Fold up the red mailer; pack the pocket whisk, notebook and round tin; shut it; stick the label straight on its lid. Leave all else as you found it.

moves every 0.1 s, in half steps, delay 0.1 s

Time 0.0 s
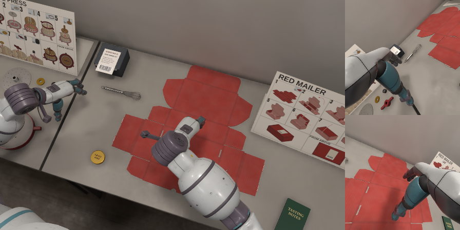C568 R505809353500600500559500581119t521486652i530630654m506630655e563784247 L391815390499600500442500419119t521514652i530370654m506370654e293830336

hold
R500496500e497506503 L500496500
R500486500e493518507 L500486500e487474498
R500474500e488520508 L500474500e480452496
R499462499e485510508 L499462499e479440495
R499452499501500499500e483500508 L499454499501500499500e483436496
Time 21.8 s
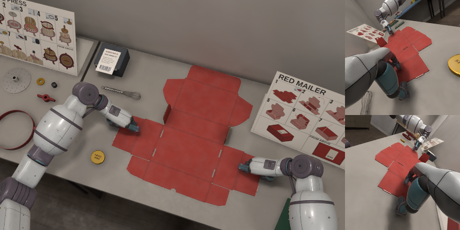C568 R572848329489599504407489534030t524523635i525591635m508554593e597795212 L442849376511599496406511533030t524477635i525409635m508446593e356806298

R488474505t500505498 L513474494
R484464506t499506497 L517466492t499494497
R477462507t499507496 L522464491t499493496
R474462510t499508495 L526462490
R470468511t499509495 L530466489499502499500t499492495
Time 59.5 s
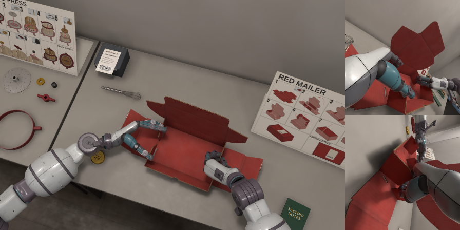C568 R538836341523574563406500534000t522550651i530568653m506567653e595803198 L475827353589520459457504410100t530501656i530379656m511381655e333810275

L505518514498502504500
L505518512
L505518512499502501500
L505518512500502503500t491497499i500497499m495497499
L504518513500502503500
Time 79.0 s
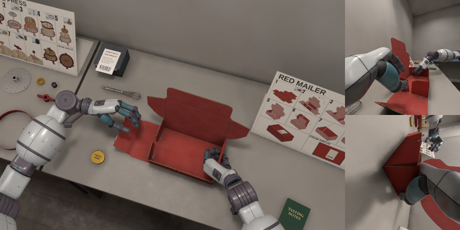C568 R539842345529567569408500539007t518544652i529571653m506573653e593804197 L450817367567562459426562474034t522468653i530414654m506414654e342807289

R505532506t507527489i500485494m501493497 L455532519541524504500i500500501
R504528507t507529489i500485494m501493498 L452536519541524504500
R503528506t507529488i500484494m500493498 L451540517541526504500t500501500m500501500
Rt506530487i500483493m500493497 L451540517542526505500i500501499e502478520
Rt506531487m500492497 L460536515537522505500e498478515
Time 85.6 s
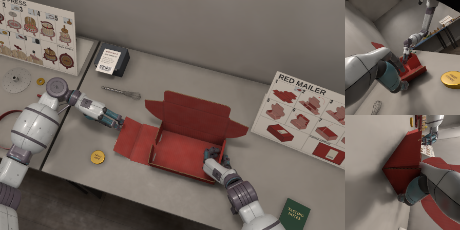C568 R539842345528566569407500538018t521538653i530577655m505577655e594804197 L432830373555581478425559530032t522469653i530416654m506416654e345801296

R504496502
R503492500
R500490500t500503500i500497500m500497500
R500492500t500505499i500497499m500498499
R499496499t502519494i499488496m501494497
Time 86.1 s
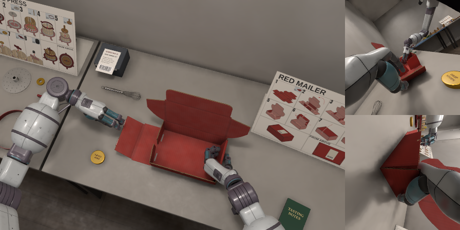C568 R540840346529562573407500537018t521539653i530578655m505576655e594804196 L433830374555581478425559530032t522469653i530416654m506416654e345801296

Rt504532488i499481493m501491496
R500500500t504534485i499479491m501489495
Rt504528487m500489495
R500500500t504529487i500482492m500488495
hold
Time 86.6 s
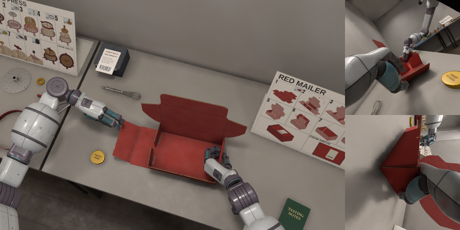C568 R540839346529562573407500537004t521548651i529571653m506573653e594804196 L433830374555581478425559530032t522469653i530416654m506416654e345801296

R500504500
R500512500
R499520499
R499522499
R500526497
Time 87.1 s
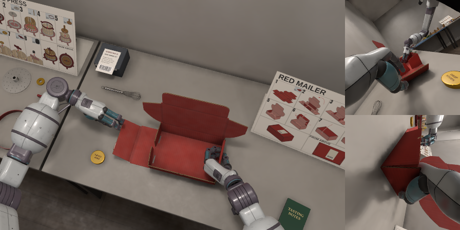C568 R540840346529562573407500537004t522548651i530570653m506573653e594804196 L433830374555581478425559530032t522469653i530416654m506416654e345801296

R500532497
R500540497t503518493i500489496m501493497
R501546499t501503499i500498499m500499499
R501550499t501500500i500501500m500501500
Rt503500500
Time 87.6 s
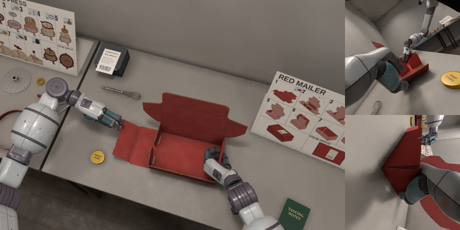C568 R539842346529564571407500538005t518547651i530570653m506573653e594804197 L432830373555581478425559530032t522469653i530416654m506416654e345801296

Rt503501500i500502500m500501500
Ri500501500m500501500
R505534503t502497501i500504502m500500501
R505528503i500507502m500498501
R505524503m500497501
R505522503m500499501
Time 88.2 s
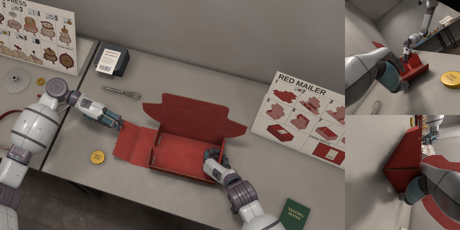C568 R539843345528567568407501538010t521542653i529572653m505574654e594803198 L432830373555581478425559530032t522469653i530416654m506416654e345801296

R505520503t501510498i500497500m500498499
Rt503524492i500486496m501494497
Rt505535484i500477491m501489494
Ri500482492
Rt504532485i500482492m500488494
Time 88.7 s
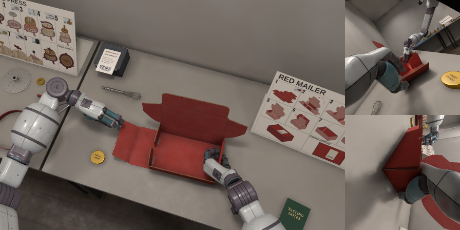C568 R539843345528567569407501538004t522547652i530570653m506573654e594803198 L432830373555581478425559530032t522469653i530416654m506416654e345801296

Rt503528488i499485494m500490495 L504500502497498500500t500501500i500499500m500499500
Rt503521492i499489496m500492497 L510496499492494500500
Rt502516495i499493498m501494498 L519490494484490501500t500502500i500497500m500497500
Rt502513496i500495498m501495498 L525484491477486499500
Rt501511497i500496499 L532478488470482497500t500503500i500496500m500496500
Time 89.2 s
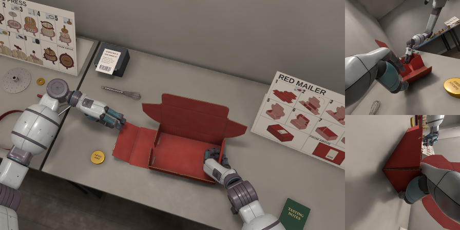C568 R539843345528567569407501538005t521547652i529571653m506573654e594803198 L435828372556579474424561521036t521470653i530414654m506414654e344802295

Rt501510497i500497499m500496498 L539472484465476497500t500504500i500497500
Rt501509497 L545468481461474495500i500497500m500497500
Rt501508497i500498499 L545468481459474496500t500504500i500496500m500496500
Rt501507498m500496499 L544474480459472496500e476512468
L544478480459472496500t500504500i500496500m500496500e474510465
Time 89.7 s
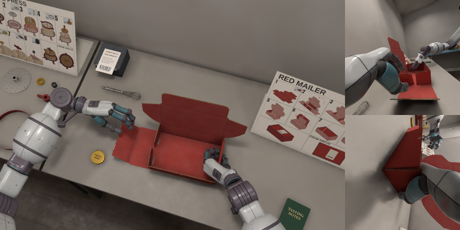C568 R539843345528566569407501538006t521546652i529571653m506574654e594803198 L446819366564567462424563483046t521475653i530408654m506408654e341806289

Rt501507498i500498500 L545486478458472495500e476512465
L548492478456472493500t500503500i500498500
Rt501507498i500499500 L547500477455470495500
Rm500497498 L547504477456468496500
Rt501506498 L548508476456470496500
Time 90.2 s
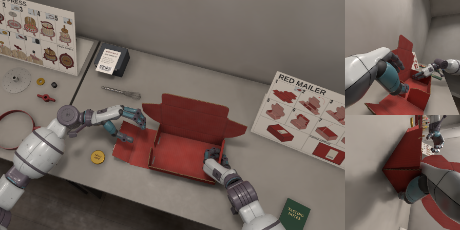C568 R539843345528566569407500538006t522546652i530571653m506574655e594803198 L458815360576549457436549441053t521479653i530405654m506405654e335808281

L548510476456470496500
L548512476456470496500e470486481
L547512477458470498500e468474494
L542518478462474497500e471470504
L534526481470478497500e481476506
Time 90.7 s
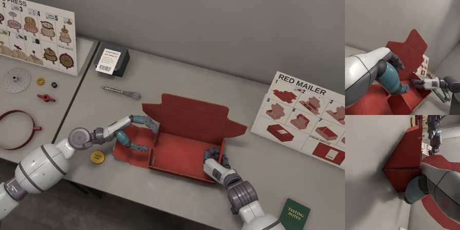C568 R539843345528566569407501538006t522546652i530572653m506574654e594803198 L471816353588531463456521413053t521479653i530405654m506405654e328806275

L522536488480484499500
L513544496490492501500
L506548500
L501538501
L501528501
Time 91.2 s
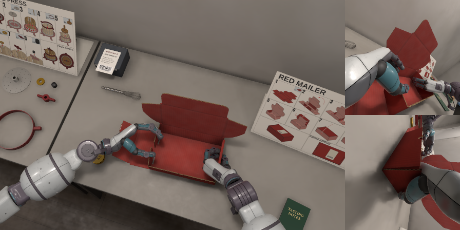C568 R539843345529566569407501538006t522546652i530572653m506574654e594803198 L475825351591525468464510407054t521479653i530405654m507405654e327806275

R505518503 L501528501
R505516503t500504499m500498500 L503528503t499499500m498499500
R505514503t500501500i500499500m500499500 L503526506499502501500t498496500i500502500m497500500
R504510504513496496500t500499500i500501500m500500499 L503524506500502500500t497493500i500505500m497501500
R504506504513492496500m500501499 L503522506501502499500t496492499i500506499m497502500
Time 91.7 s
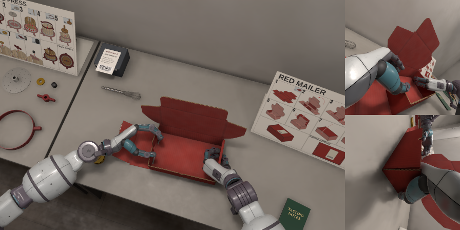C568 R539843345529566570407501538008t522545653i530572654m506574655e594803198 L475827351591526468464513408049t526475653i530406654m509407654e330809272

R504502507511488498500t500499500i500501500 L503522506503502500500t496493499i500505499m497502500
R504498507510486499500t500499500i500501500m500502500 L504520507t496494499i500504500m497503500
R505494509510486499500 L504520507500502500500t496495499i500503500
R504492507507486502500i500500499 L503520506501502499500i500503500m498503500
R503494506504486502500t499501499i500499500 L501520504500502500500
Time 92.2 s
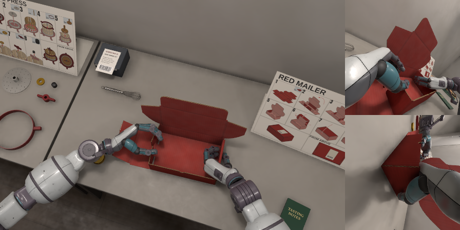C568 R539840347524563574404501530012t522542653i530574654m506576654e597799199 L475828352591527469463519409034t527466652i530413654m508410653e332813270

L501518504t495501500m498502500
R503502503 Lt494504501i500499500
Lt494505502i500498501m498500501
Lt494505501
Lt494505501i500498501
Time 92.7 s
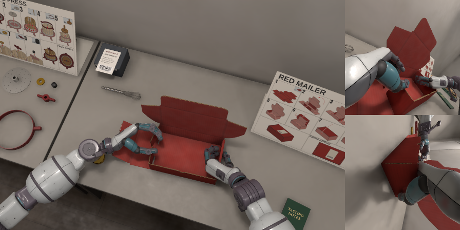C568 R539839347520562576403500525012t521542652i530573654m506577654e599795199 L475828352591528469463520409034t527466653i530413654m508411654e333814270

hold
R500504503t500502500m500499500 Lt494505500m498500500
R503508503 Lt494505500
R503514503
R504518502500498500500 Lt494506501i500499500
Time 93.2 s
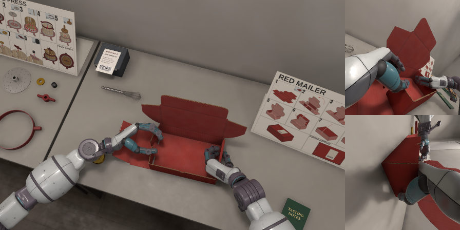C568 R539840347520562576403500525011t521543652i530573654m506576654e599795199 L475828352591528469463520409035t527467652i530412655m508411654e333814270

R504520502
R505524503
R504528504
R504530504t501502499
R505534503507496499500
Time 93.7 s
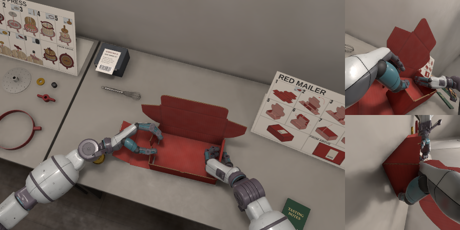C568 R539841347520564574403500526011t521543652i530573654m506576654e599795200 L475828352591528469463520409036t527467653i530411655m508410654e333814270

R505538503
R505542503
R505544506 Lm498500500
R505544506
hold
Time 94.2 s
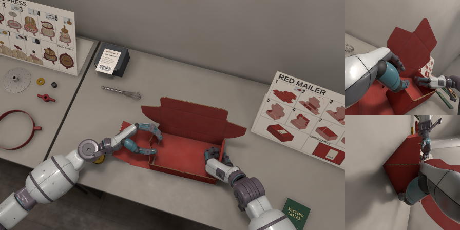C568 R539842346519567572403500526011t521543652i530573654m506576654e599795201 L475828352591528468463520409035t527467653i530411655m508411654e334814270

Rt502503500
hold
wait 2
R507536507 L505512503
R507534507t502503499 L505502503
R507530507 L505494503
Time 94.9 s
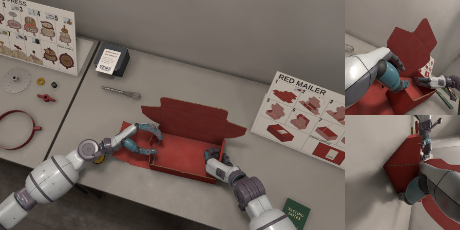C568 R539843346519568571403501526011t521543653i530573654m506576654e599795202 L475828352591528468463519409036t526467653i530411655m507411654e333814270

R505526506 L504486502
L501474504500500500500e482474513
L493464507501498501500t500497500i500503500m500502500e475466517
L474476510507496505500t500493499i500505499m500504500e466466504
Rt499503499 L454498512511492509500t500499500i500502500m500501500e462472488
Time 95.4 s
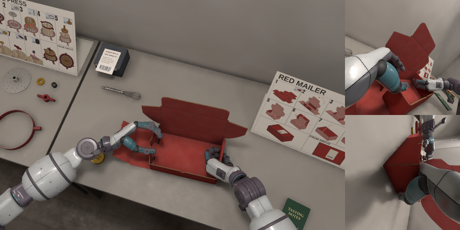C568 R539842346519566572403500525010t523544652i530573654m506576654e600795201 L475822352591528469463519409040t521472653i530412655m506411654e329809273

L448510517512490511500t500499500i500502500m500503500e466480480
L455522513511492509500m500501500e476492476
Rt499503499 L477538510507496505500t500495499i500503499e499514474
Rt498503499 L498550504t500499500i500501500m500501500e518532478
L514544501500502500500t500498500i500502500e525534489
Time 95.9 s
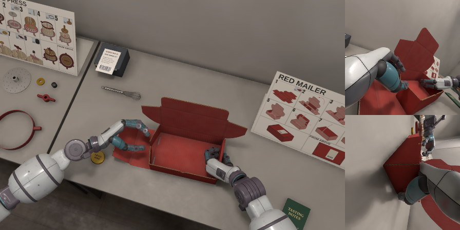C568 R539842346519566572403500525010t523543652i530573654m506576654e600794201 L463825355590537478467526409032t522468653i530416654m506414654e322805268

L523530498500504500500t500502500i500499500e524524500
L527516500500506503500t500501500m500501500e521514511
L530508500500508503500i500499500e520508517
L531506499499508501500e520506519
Rt498503500 L530506500500508500500i500498500e518504517
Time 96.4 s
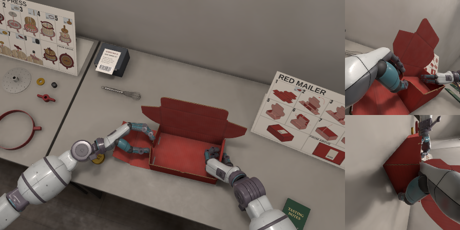C568 R539842346519567572403500525010t522543652i530573654m506576654e599795201 L468831354589538474463526411031t521468653i530416654m506416654e328811268

L520506501t500496500i500501500m500501500e512504511
Li500502500
hold
Rt499503499 L500504503t500499500
L481498506499494501500
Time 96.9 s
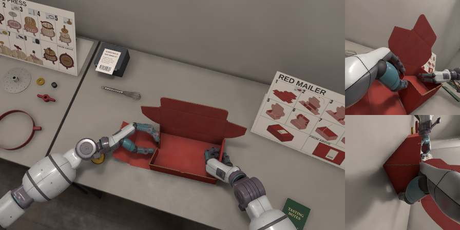C568 R539842346519567572403500525010t521544653i530573654m506576654e599795201 L472831353588538471460526412026t522464653i530417654m506417654e331812271

L461490511499490501500
R504528504 L454478512500488500500t500504500i500498500m500499500
Rt500503499 L458468511
Rt500503498 L473468508500496500500
hold
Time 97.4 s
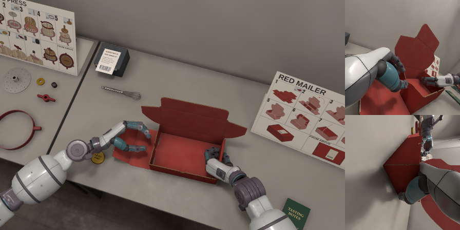C568 R539842346519567572403500525010t521544653i530573654m506576654e600795201 L463826355590538477466526409030t521467653i530417654m506416654e323807268

L501498504
hold
R503504503500500500500t500503499
hold
Rt500502500
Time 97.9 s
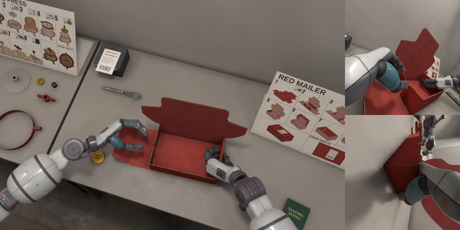C568 R540842346519569570403501526009t521544652i530573654m506576654e600794202 L462824355590538478467526409031t521468653i530416654m506416654e321805268

hold
Rt500501500
Ri500499499
Rt501500500i500498499
hold
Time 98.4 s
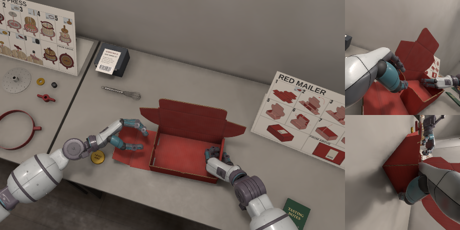C568 R540842347519568571403500525009t521545652i530573654m506576654e600794202 L462824356590538478467526409031t521468653i530416654m506416654e321805268

R501512499510498499500 L494492500
R501524499519498497500 L486474499503502500500
R503528497517498495500t499500500 L476464503513510502500
R502530496513498496500 L470466505524518506500
R503532497 L466470509534524507500
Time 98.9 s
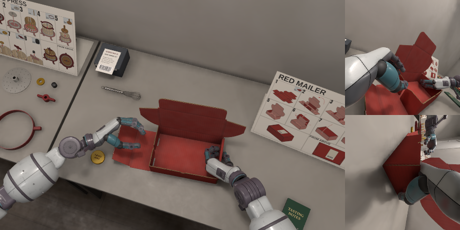C568 R539842347519564574403500525010t522544652i530572653m506576654e599795201 L459819356589539477464530411031t521468653i530416654m506416654e320803267

L463474509541530509500e514512506
L461480508545534511500e516508515
Ri500499500 L459484508546536510500e517504522
L459496508546536510500
L461504508545534511500
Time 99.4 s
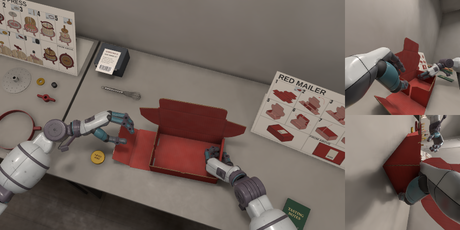C568 R539842347519566573403500525010t521544652i530572653m506576654e599795201 L447813357578556473441554440032t521468653i530416654m506416654e323806269

Rt501500500 L466516507542532511500
L467524505539530508500
Ri499500500 L467538505538530509500
Rt501500500 L466548507539532511500e511494525
L467552505539530511500e509492522
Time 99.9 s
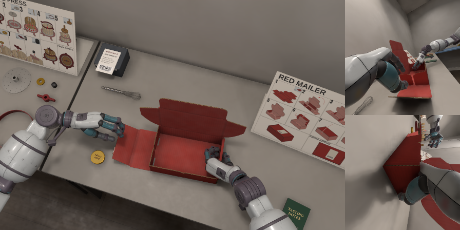C568 R539842347519566573403500525010t521543652i529572653m506576654e599795201 L436819358566571478425564484032t521468653i530416654m506416654e327807274

L471550504535526509500e508494517
Rt500501500i501500500 L479536503525520507500
L486526502517514507500
hold
L500506503503504503500
